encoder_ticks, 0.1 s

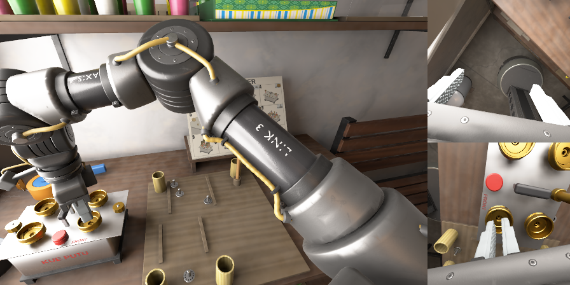R joints 119 -8 -113 75 -71 35 -101, 539 22 165, 0 0 -100, 100 6 0, 11. L joints -9 135 30 126 -72 44 155, 361 396 281, 0 0 -100, 10 -99 0, 110. Torso joints 603. Base. Head -34 32. Camera 124 -50 542, 70 -48 -52, -56 -83 0
3406,1960,763,2904,1235,2443,902,11,1946,3579,2389,3479,1232,2545,3810,110,603,0,0,2048,1657,2408

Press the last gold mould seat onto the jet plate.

3406,1961,763,2903,1235,2444,901,0,1946,3579,2389,3479,1232,2545,3810,110,603,0,0,2048,1657,2408
